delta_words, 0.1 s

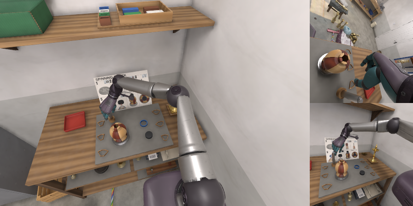R -281 687 498, -24 96 14, -44 2 -90, 30, tips 15 16 124, 15 78 125, 6 44 74, -10 40 66, -21 39 59. Camera 912, 0 75 66, 100 0 0

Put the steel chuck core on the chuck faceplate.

R left 29 up 1 away 50 tipaway 8 cw 19 tipleft 12 close 1t500499500i500501500m500500500r500500500l500500500
